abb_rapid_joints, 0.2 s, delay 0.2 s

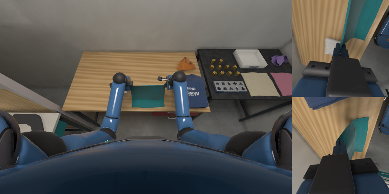R joints -4 9 103 7 -89 93, 559 -154 1021, 36 15 -92, -93 -1 -36, 3. L joints -10 8 102 2 -88 -81, 555 124 1015, 37 -10 -92, -93 0 -37, 7. Torso joints 836. Base. Head 0 63. Camera 94 0 1742, 45 0 -89, 0 -100 0
T_ROB_R: MoveAbsJ [-4.2,8.5,102.8,6.8,-89.4,93.2], vmax, fine, tool0;
T_ROB_R: g_MoveTo 2.8;
T_ROB_L: MoveAbsJ [-9.9,8.1,102.2,2.2,-88.1,-80.8], vmax, fine, tool0;
T_ROB_L: g_MoveTo 6.5;
Set_torso [835.8];
Set_base [0.0,0.0,0.0];
Set_head [0.1,62.9];

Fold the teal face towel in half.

T_ROB_R: MoveAbsJ [-3.9,14.1,91.7,6.8,-84.7,92.5], vmax, fine, tool0;
T_ROB_R: g_MoveTo 0.0;
T_ROB_L: MoveAbsJ [-8.9,13.5,91.7,2.7,-83.7,-81.9], vmax, fine, tool0;
T_ROB_L: g_MoveTo 0.3;
Set_base [0.1,0.0,0.0];
